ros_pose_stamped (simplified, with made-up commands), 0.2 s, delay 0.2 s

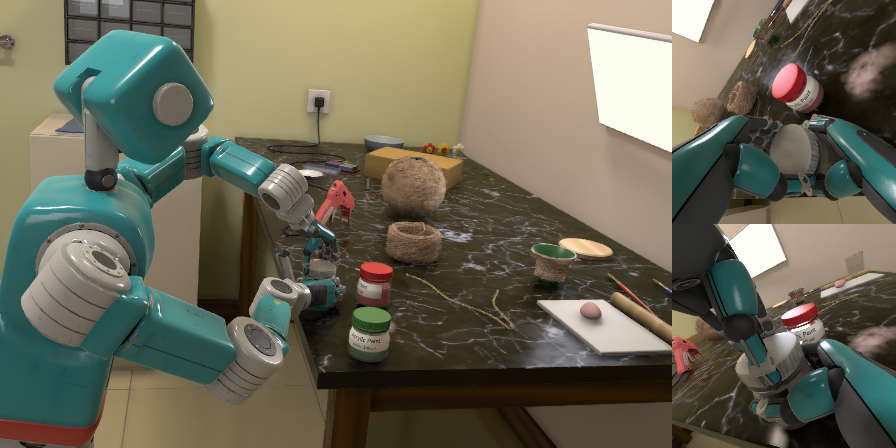R 399 244 32, 10 97 -21, 99 -10 1, 48, tips 11 3 82, 14 59 83, 2 61 82, -8 63 80, -19 61 71. L 398 236 61, 0 0 -100, -89 -46 0, 47, tips 11 -5 82, 14 -62 83, 3 -62 83, -9 -57 80, -18 -55 72. Camera 164 -834 476, 22 93 -29, 97 -20 9
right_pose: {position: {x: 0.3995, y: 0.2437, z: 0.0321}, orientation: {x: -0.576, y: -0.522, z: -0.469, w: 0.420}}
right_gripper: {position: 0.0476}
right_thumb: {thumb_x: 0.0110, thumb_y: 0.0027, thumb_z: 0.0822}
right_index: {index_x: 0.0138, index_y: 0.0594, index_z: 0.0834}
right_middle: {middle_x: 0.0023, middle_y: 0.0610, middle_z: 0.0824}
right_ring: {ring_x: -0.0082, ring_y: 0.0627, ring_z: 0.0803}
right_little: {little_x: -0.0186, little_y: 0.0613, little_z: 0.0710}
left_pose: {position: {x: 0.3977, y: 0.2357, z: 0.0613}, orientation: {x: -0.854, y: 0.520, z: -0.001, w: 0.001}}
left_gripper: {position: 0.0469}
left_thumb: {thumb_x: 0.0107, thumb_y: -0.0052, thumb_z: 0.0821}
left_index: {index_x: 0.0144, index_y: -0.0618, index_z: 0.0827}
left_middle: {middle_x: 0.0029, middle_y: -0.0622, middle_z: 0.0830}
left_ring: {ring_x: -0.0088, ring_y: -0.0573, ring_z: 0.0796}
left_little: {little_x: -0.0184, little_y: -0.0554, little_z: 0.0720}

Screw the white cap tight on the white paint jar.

right_pose: {position: {x: 0.3999, y: 0.2440, z: 0.0322}, orientation: {x: -0.560, y: -0.538, z: -0.456, w: 0.433}}
right_gripper: {position: 0.0324}
right_thumb: {thumb_x: 0.0120, thumb_y: 0.0487, thumb_z: 0.0642}
right_index: {index_x: 0.0128, index_y: 0.0395, index_z: 0.0826}
right_middle: {middle_x: 0.0024, middle_y: 0.0453, middle_z: 0.0798}
right_ring: {ring_x: -0.0074, ring_y: 0.0547, ring_z: 0.0803}
right_little: {little_x: -0.0166, little_y: 0.0573, little_z: 0.0720}
left_pose: {position: {x: 0.3941, y: 0.2384, z: 0.0605}, orientation: {x: -0.580, y: 0.814, z: 0.002, w: -0.001}}
left_gripper: {position: 0.0323}
left_thumb: {thumb_x: 0.0140, thumb_y: -0.0508, thumb_z: 0.0600}
left_index: {index_x: 0.0124, index_y: -0.0318, index_z: 0.0777}
left_middle: {middle_x: 0.0037, middle_y: -0.0431, middle_z: 0.0802}
left_ring: {ring_x: -0.0075, ring_y: -0.0488, ring_z: 0.0787}
